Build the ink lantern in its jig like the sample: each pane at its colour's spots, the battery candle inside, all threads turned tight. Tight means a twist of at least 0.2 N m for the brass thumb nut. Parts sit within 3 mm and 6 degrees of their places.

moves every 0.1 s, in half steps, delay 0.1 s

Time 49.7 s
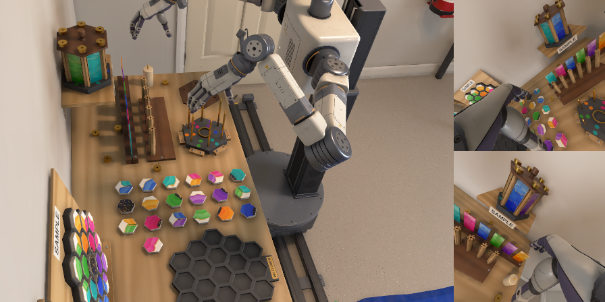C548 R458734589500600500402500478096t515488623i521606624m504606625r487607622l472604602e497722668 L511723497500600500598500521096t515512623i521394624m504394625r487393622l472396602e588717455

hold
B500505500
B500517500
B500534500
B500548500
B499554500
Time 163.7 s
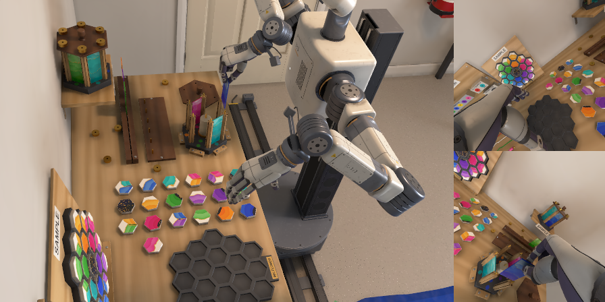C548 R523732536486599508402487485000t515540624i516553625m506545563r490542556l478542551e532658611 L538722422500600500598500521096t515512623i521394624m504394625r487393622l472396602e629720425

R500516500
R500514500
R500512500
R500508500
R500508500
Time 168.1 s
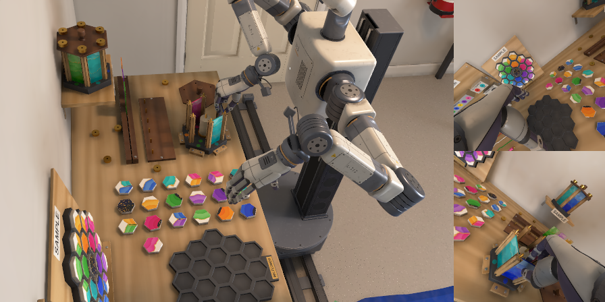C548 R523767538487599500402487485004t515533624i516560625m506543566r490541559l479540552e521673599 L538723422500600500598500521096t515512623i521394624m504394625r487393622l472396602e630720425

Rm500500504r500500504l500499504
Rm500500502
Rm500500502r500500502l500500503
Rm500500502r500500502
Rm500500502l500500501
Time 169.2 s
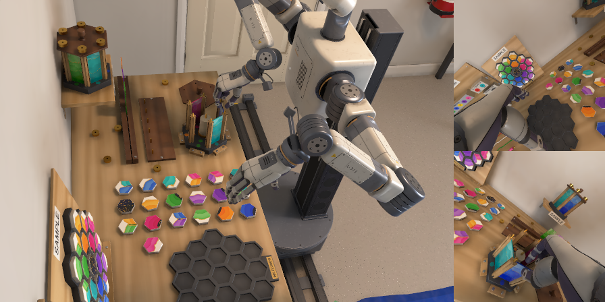C548 R523760538487599500402487485002t515534624i516559625m506543574r490540566l478539559e523669603 L538722422500600500598500521096t515512623i521394624m504394625r487393622l472396602e629720425

R428474519499500509500i499504501r500500501
R405480526497498510500e491504566
R389486530497498510500t500499500e488510569
R384494532498498511500e487518565
R384502532498498511500e483526556
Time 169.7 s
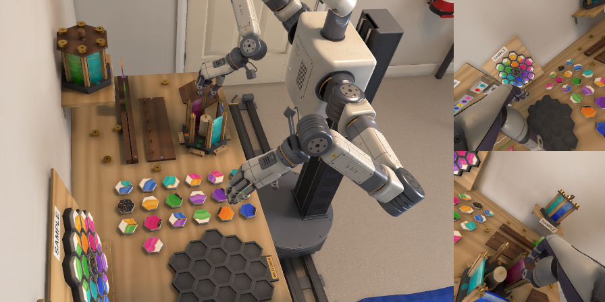C548 R505753542480598498403480484004t515533625i515560625m506544575r490540566l478539560e521668617 L538722422500600500598500521096t515512623i521394624m504394625r487393622l472396602e630720425

R385508529496498512500e481530550
R385512529496498512500e481532544
R386516531498498511500e477540541
R387520531498498511500e470560546
R385524529497498510500e468570545
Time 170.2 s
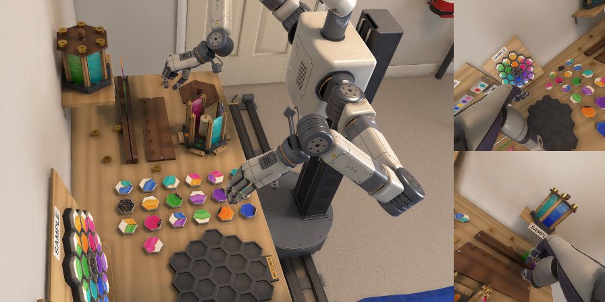C548 R476755550472596496406471483004t515533624i515561625m506544575r490540566l478539560e517676629 L538722422500600500598500521096t515512623i521394624m504394625r487393622l472396602e629720425

R389528530497498510500e469578542
R391526529497498510500e474568532
R405524526e481552518
R417520519498500505500
R439516513e488538509
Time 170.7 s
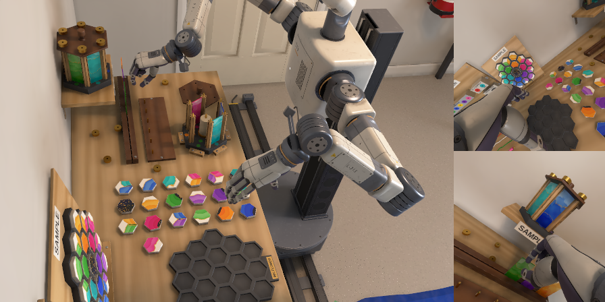C548 R448761557465594494408465482004t515533624i515561625m506544575r490540566l478539560e510692638 L537722422500600500598500521096t515512623i521394624m504394625r487393622l472396602e630720425

R459510510499500503500e491534510
R475506508e494524507
hold
R498500501499500503500
hold
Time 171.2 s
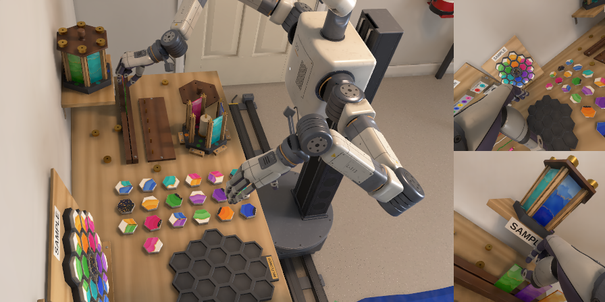C548 R438764559464593493409463482004t515533624i515561625m506544575r490540566l478539560e508698639 L538722422500600500598500521096t515512623i521394624m504394625r487393622l472396602e629720425

hold
hold
R498510501502500493500
R498520501503500486500
R497526499503500480500
